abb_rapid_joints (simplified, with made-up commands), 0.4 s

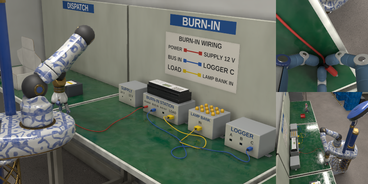R joints -21 51 56 128 -70 40 -13, 182 338 799, -3 4 -100, -77 64 5, 15, tips 0 -15 132, 14 8 133, -14 8 133. Torso joints 520. Base. Camera 52 -1680 1572, 26 92 -30, 96 -27 0
MoveAbsJ [-20.6,50.9,56.5,128.1,-70.1,40.4,-12.5], v10, fine, tool0;
g_MoveTo 15.2;
Set_thumb [0.0,-15.1,131.9];
Set_index [14.0,7.7,132.6];
Set_middle [-13.7,7.7,132.7];
Set_torso [520.1];
Set_base [0.0,0.0,0.0];

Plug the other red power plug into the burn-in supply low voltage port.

MoveAbsJ [-20.7,51.0,56.4,128.1,-70.2,40.2,-12.5], v10, fine, tool0;
g_MoveTo 6.1;
Set_thumb [0.0,-9.5,133.0];
Set_index [6.9,4.4,132.7];
Set_middle [-12.5,7.8,132.8];
Set_base [0.1,0.1,0.0];
